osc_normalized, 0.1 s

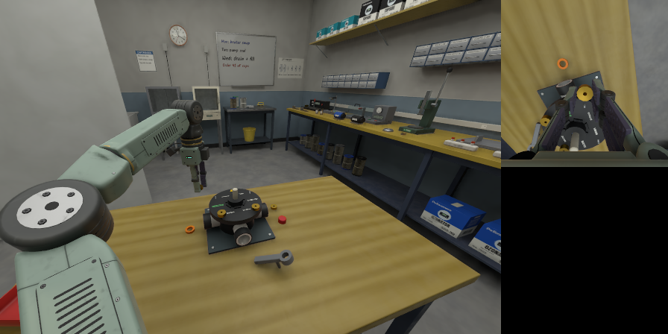R 793 -126 150, 0 -1 -100, 87 -49 0, 24. Base. Camera 238 -42 469, 80 -42 -43, -46 -89 0

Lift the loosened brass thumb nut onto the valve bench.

[0.030, 0.052, -0.037, 0.005, 0.000, -0.288, 0.68, 0.000, 0.000, 0.000]
